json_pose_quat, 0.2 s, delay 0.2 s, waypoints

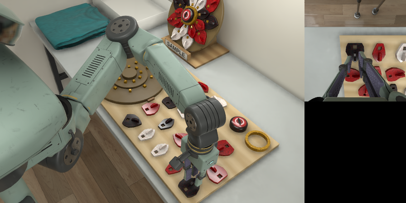R 479 -248 56, 0 0 -100, 18 98 0, 19. Base. Camera 95 -487 787, 49 51 -71, 71 -70 -2
{"arm": {"position": [0.479, -0.248, 0.056], "rotation": [0.001, 0.089, 0.996, 0.001], "gripper": 0.019}, "base": [0.000, 0.000, 0.000]}

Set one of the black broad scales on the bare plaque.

{"arm": {"position": [0.480, -0.248, 0.045], "rotation": [-0.001, 0.089, 0.996, 0.002], "gripper": 0.007}}
